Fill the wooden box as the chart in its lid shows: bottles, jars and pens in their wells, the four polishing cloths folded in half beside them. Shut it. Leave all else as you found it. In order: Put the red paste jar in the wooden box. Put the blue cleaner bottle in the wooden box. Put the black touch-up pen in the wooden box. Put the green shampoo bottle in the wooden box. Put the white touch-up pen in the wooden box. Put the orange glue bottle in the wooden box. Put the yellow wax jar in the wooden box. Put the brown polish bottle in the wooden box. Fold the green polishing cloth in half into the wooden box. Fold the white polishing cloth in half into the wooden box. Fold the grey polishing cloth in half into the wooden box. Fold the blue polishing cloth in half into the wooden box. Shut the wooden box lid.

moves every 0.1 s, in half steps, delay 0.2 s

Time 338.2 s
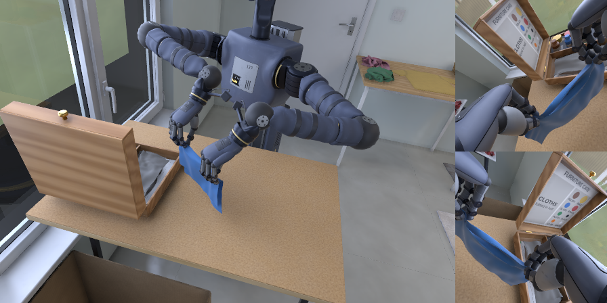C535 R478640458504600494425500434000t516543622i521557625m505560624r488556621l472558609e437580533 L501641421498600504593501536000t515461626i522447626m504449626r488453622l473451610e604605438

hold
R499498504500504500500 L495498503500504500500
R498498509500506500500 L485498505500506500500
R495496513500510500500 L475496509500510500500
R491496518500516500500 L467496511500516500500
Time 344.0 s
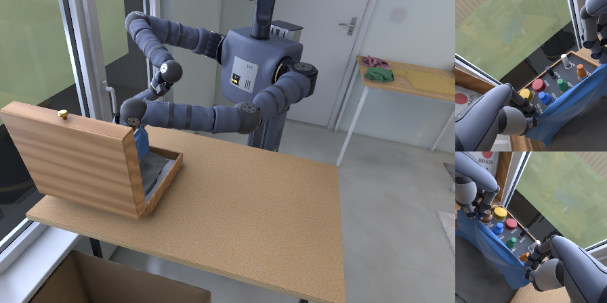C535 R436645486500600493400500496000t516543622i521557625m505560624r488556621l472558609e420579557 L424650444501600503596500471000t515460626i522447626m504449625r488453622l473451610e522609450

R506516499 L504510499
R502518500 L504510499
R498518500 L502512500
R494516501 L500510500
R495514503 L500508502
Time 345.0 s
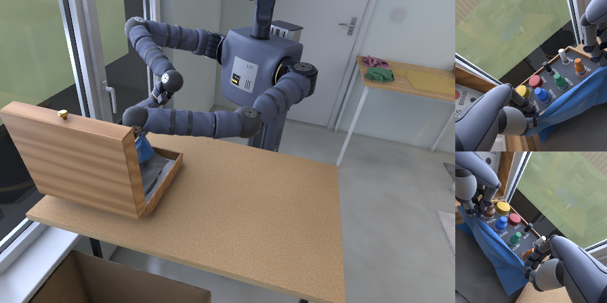C535 R436653486500600493400500496000t516543622i521557625m505560624r488556621l472558609e419583556 L424655444501600503596500471000t515460626i522447626m504449625r488453622l473451610e523612450

hold
R500496500 L500498500
R498492500e502488502 L498494500
R496486503 L496490501
R496482503 L495488503
R496478503 L495488503
R496476501 L495486503
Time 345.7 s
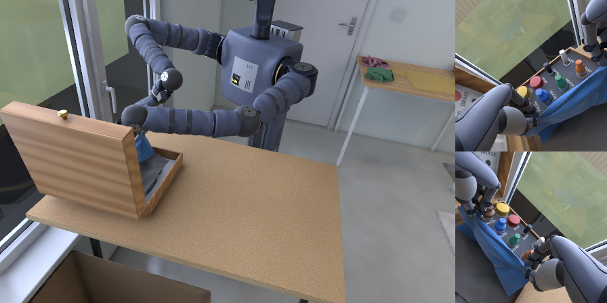C535 R435650486500600493400500496000t516543622i521557625m505560624r488556621l472558609e419580557 L424653444501600503596500471000t515460626i522447626m504449625r488453622l473451610e522611451

R494476501 L494486501
R494476501 L494484501
R495478503 L494484501
R496480503 L494486501
R498490500 L496496501
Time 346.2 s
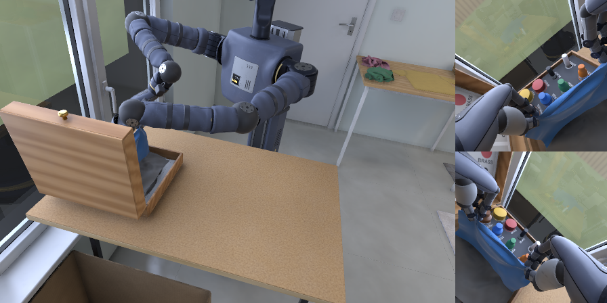C535 R434644487500600493400500496000t516543622i521557625m505560624r488556621l472558609e419578559 L422649444501600503596500471000t515460626i522447626m504449625r488453622l473451610e520609452

R500502500 L498504500e500494500
R506510499 L504510499
R514512497 L511508496
R520508496 L518506496
R524506495 L522506496
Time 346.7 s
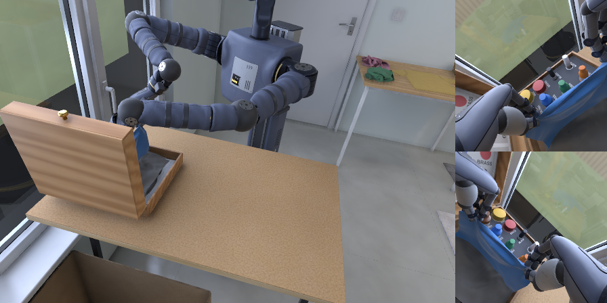C535 R435644487500600493400500496000t516543622i521557625m505560624r488556621l472558609e420578558 L422650445501600503596500471000t515460626i522447626m504449625r488453622l473451610e521608451

R525506493 L522506496
R523506493e511496482 L519506494
R520506496 L518504496
R520508496 L518506496
R520514496 L516506497
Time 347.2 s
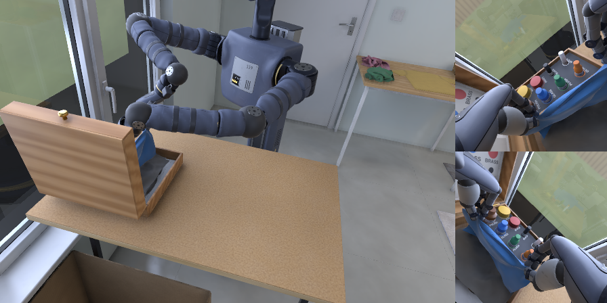C535 R441646485500600493400500496000t516543622i521557625m505560624r488556621l472558609e422578554 L428652443501600503596500471000t515460626i522447626m504449625r488453622l473451610e527610447

R518516496 L514508497
R514516497 L510508498
R510514498 L508506498
R508510498 L506504499
R506506499 L504502499
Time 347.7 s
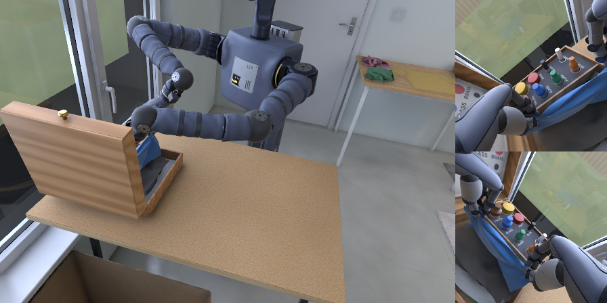C535 R445650484500600493400500496000t516543622i521557625m505560624r488556621l472558609e423580550 L431654442501600503596500471000t515460626i522447626m504449625r488453622l473451610e530612445

hold
hold
L500500500
hold
hold
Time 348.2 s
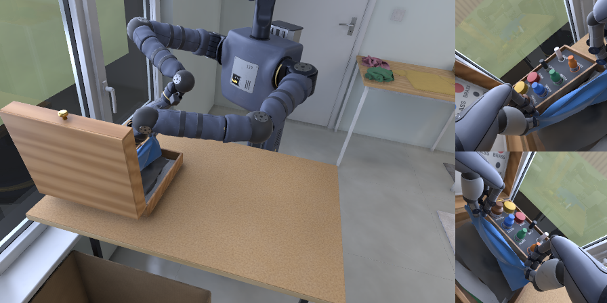C535 R446651484500600493400500496000t516543622i521557625m505560624r488556621l472558609e424581549 L432654442501600503596500471000t515460626i522447626m504449625r488453622l473451610e531612445

R500496500498500502500 L500496500500500502500
R498492500499502504500 L500494500501498504500
R496486503499502506500 L498490500501498506500
R496482501500502508500 L498486498502500508500
R496478501500502508500 L498484498504500507500
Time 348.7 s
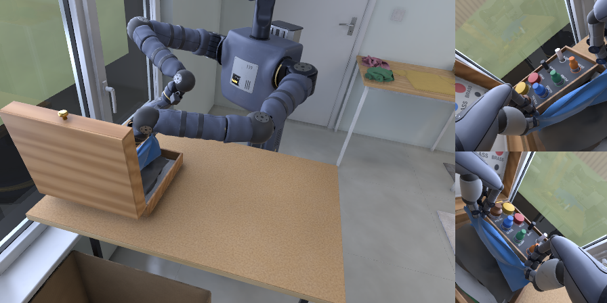C535 R445649484497600493400497497000t516543622i521557625m505560624r488556621l472558609e424580549 L431653442499600504596502472000t515460626i522447626m504449625r488453622l473451610e532612444

R494476501500504508500 L498482500504500509500
R494476501500504510500 L496482501502500510500
R492478502500504512500e511480494 L494484501502500510500
R490482502500502512500e513474495 L492486500504500511500
R486486503500502512500e514472497 L490488500505500513500
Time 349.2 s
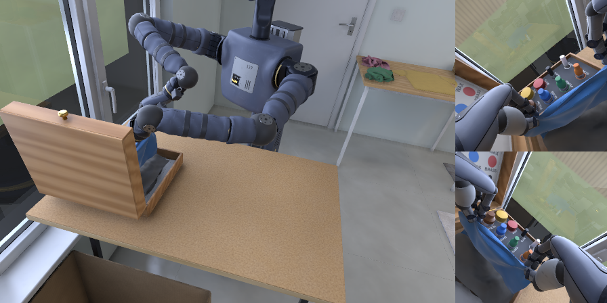C535 R443643484488599493401488500000t516543622i521557625m505560624r488556621l472558609e426576548 L430648442490599506595511472000t515460626i522447626m504449625r488453622l473451610e534613443

R483490506500502512500e510476500 L488492502503500514500
R481492506500502512500e510478500 L487492505503498514500
R483496506500500512500e508484498 L487494505504498511500
R484496503500500510500 L488496502504500509500
R488498502500500508500 L490498502502500508500
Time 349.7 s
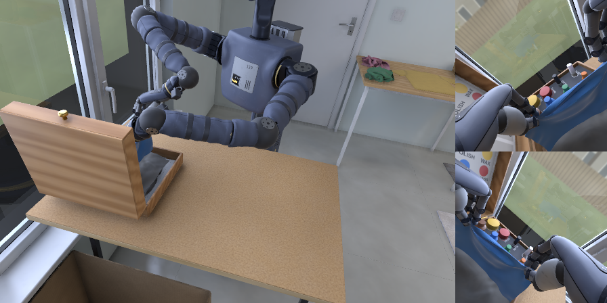C535 R438640486476597493403476501000t516543622i521557625m505560624r488556621l472558609e429570548 L426646443478597510593524473000t515460625i522447626m504449625r488453622l473451610e535616443

R492498502499500506500 L492498502
L496498503500500502500
hold
L502500500
hold
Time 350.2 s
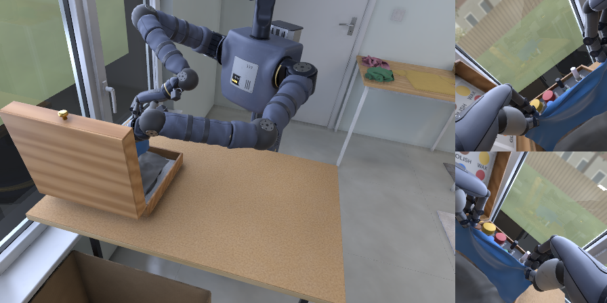C535 R436640486472596493404472501000t516543622i521557625m505560624r488556621l472558609e429569547 L424645444475596511592527474000t515460625i522447626m504449625r488453622l473451610e535617443

hold
hold
hold
hold
hold
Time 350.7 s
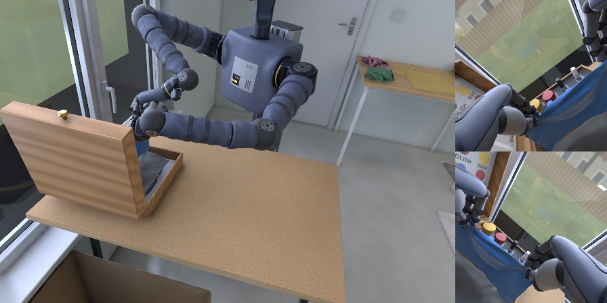C535 R436640486472596493404472501000t516543622i521557625m505560624r488556621l472558609e429569547 L424645443475596511592527474000t515460625i522447626m504449625r488453622l473451610e535617443

hold
hold
R496500503 L498500500
R493500504 L494500501
R488500502 L491500504
R486500503 L489500504
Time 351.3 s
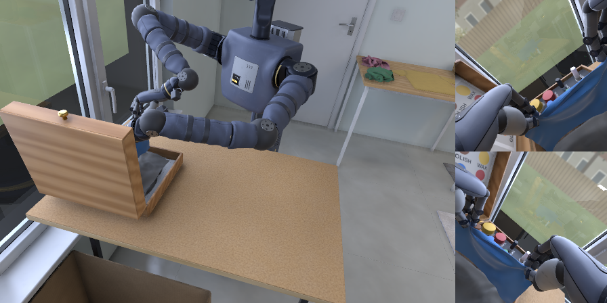C535 R436640486472596493404472501000t516543622i521557625m505560624r488556621l472558609e429569548 L424645443475596511593527474000t515460625i522447626m504449625r488453622l473451610e534617444

R487502505 L488504502
R491506504 L490508502
R494512501 L496512503
R500516500 L500514500
R504516499 L504516497
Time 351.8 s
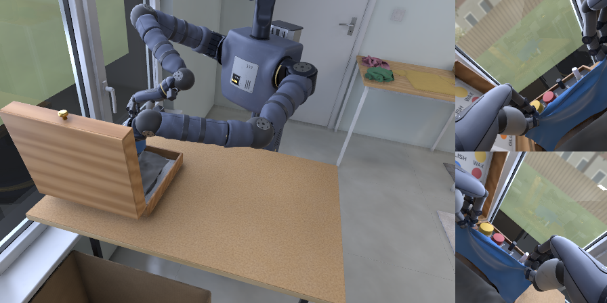C535 R432641487472596493404472501000t516543622i521557625m505560624r488556621l472558609e427570549 L421647444475596511593527474000t515460625i522447626m504449625r488453622l473451610e532617445

R508514498 L506514499
R512512498 L510510498
R516508497 L512506498
R518506496 L514504497
R518506496 L516504497
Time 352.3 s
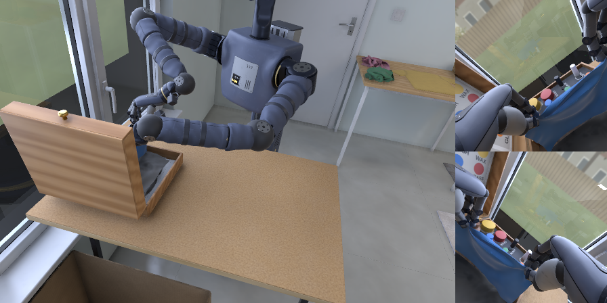C535 R435645486472596493404472501000t516543622i521557625m505560624r488556621l472558609e428573547 L423650444475596511593527474000t515460625i522447626m504449625r488453622l473451610e534620444

R518508496 L516504497
R518508496 L514506497
R518508496e513500485 L514506497
R516508497 L513506495e515500493
R514510497 L514506497
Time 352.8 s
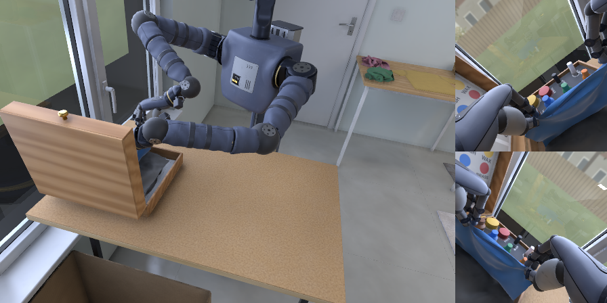C535 R439647485472596493404472501000t516543622i521557625m505560624r488556621l472558609e430574543 L427652443475596511592527474000t515460625i522447626m504449625r488453622l473451610e538621443

R512512498 L510508498
R510512498 L508510498
R508512498 L506508499
R506510499 L506506499
R504506499 L504504499
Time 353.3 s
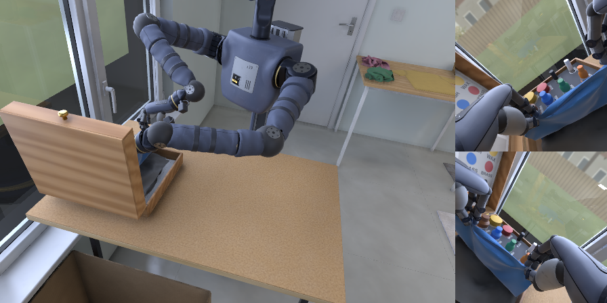C535 R442650484472596493404472501000t516543622i521557625m505560624r488556621l472558609e432576540 L430654442475596511593527474000t515460625i522447626m504449625r488453622l473451610e541622442

hold
hold
hold
hold
hold
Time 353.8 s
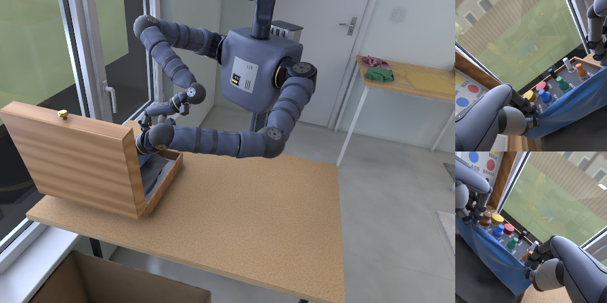C535 R443651484472596493404472501000t516543622i521557625m505560624r488556621l472558609e432576540 L430655442475596511593527474000t515460625i522447626m504449625r488453622l473451610e541622441

hold
hold
hold
hold
hold
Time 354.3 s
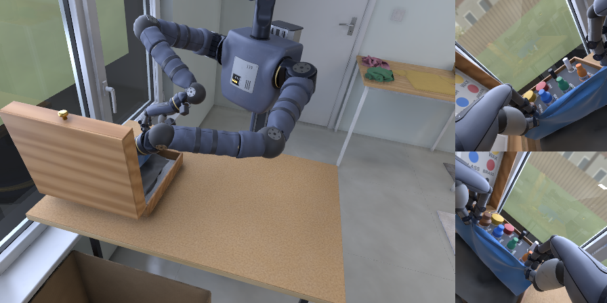C535 R443651484472596493404472501000t516543622i521557625m505560624r488556621l472558609e432576540 L430655442475596511593527474000t515460625i522447626m504449625r488453622l473451610e541622441

hold
hold
hold
hold
R498500500 L498500500
R494500501 L496500501
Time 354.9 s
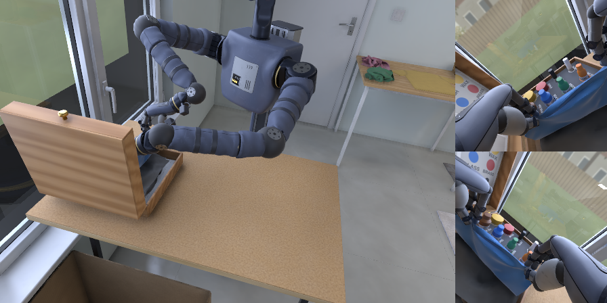C535 R443651484472596493404472501000t516543622i521557625m505560624r488556621l472558609e432576540 L430655442475596511592527474000t515460625i522447626m504449625r488453622l473451610e541622441

R491500504 L495500503
R489500504 L493500504
R486500503 L490500502
R484500503 L490500502
R484500503 L490502502
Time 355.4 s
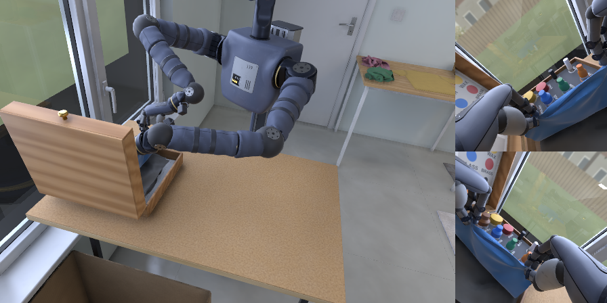C535 R441651485473596493404473501000t516543622i521557625m505560624r488556621l472558609e431576541 L429655443475596511592527474000t515460625i522447626m504449625r488453622l473451610e539622442

R487502505 L490502502
R491504504 L492504502
R494508501 L494506501
R498510500 L498508500
R500512500 L500510500
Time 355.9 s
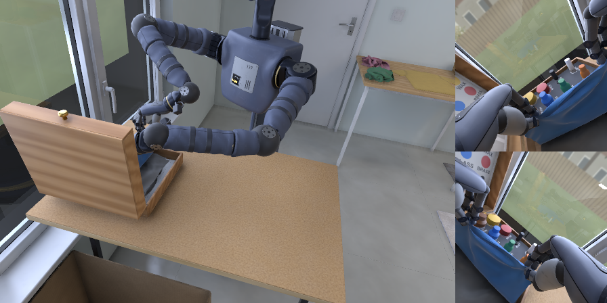C535 R437652486472596493404472501000t516543622i521557625m505560624r488556621l472558609e429577543 L426656443475596511593527474000t515460625i522447626m504449625r488453622l473451610e537623444

R500510500 L502508500
R500506500
L500502500
hold
hold
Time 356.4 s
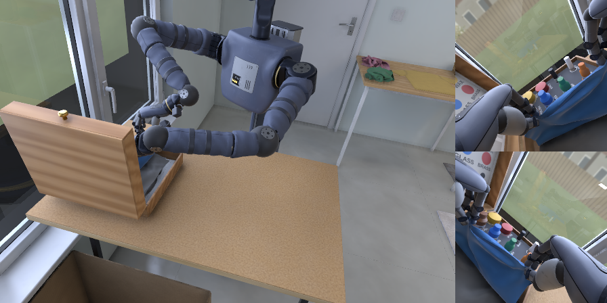C535 R437654486472596493404472501000t516543622i521557625m505560624r488556621l472558609e429578543 L426657443475596511592527474000t515460625i522447626m504449625r488453622l473451610e537623444

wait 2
R504500499 L504500499
R508502498 L508500498
R516504497 L514502497
R520506496 L516504497
R524508495 L520506496
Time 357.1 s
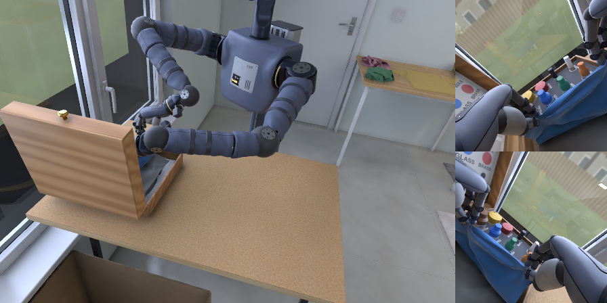C535 R438655485472596493404472501000t516543622i521557625m505560624r488556621l472558609e430579541 L427658443475596511593527474000t515460625i522447626m504449625r488453622l473451610e539624443

R524508495e516502480 L520508496
R524508495 L522508496
R524510495 L520510496
R522514496 L519512494
R519516494 L518512496
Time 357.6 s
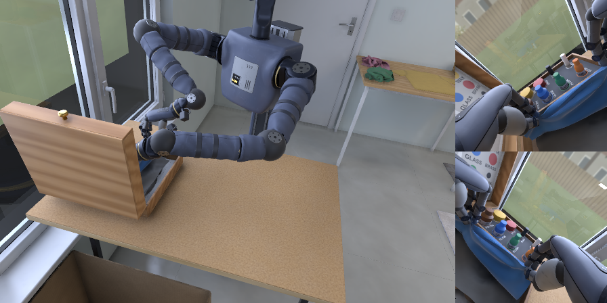C535 R444657484472596493404472501000t516543622i521557625m505560624r488556621l472558609e434580537 L432660442475596511592527474000t515460625i522447626m504449625r488453622l473451610e544626441

R519516494 L518514496
R520518496 L518516496
R520518496 L516516497
R518520496 L514518497
R514522497 L514518497
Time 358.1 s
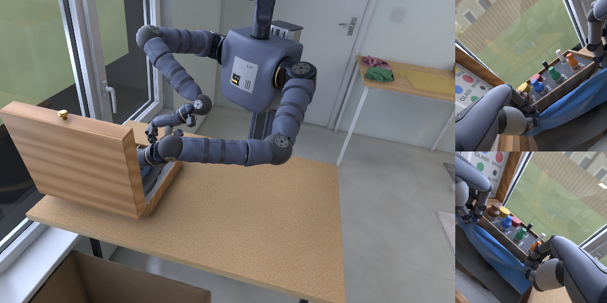C535 R450662482472596493404472501000t516543622i521557625m505560624r488556621l472558609e437584532 L437664440475596511592527474000t515460625i522447626m504449625r488453622l473451610e549628441

R512522498 L512518498e509502496
R510522498 L508518498
R508524500 L506518499
R506522499 L506516499
R504518499e509506492 L506514499
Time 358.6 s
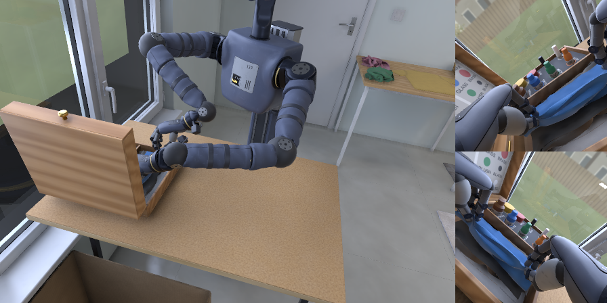C535 R453668482472596493404472501000t516543622i521557625m505560624r488556621l472558609e439589529 L440669440475596511592527474000t515460625i522447626m504449625r488453622l473451610e552630440

R504514499 L504510499
R504508499 L502506500
hold
hold
hold
